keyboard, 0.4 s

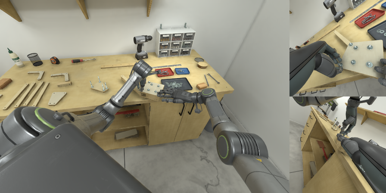R 175 635 565, -33 92 20, -80 -38 46, 27, tips 66 123 89, 30 164 123, 5 172 130, -20 166 123, -47 145 104. L -28 563 661, 0 100 0, 31 0 -95, 17, tips 18 -38 148, 29 -73 149, 7 -73 149, -11 -48 78, -25 -46 71. Camera 1545, 0 70 72, 100 0 0

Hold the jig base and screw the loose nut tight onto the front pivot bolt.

R> x15 middle 2 1 0 L> x12 thumb 0 -5 1 index 0 7 0 middle 0 6 1
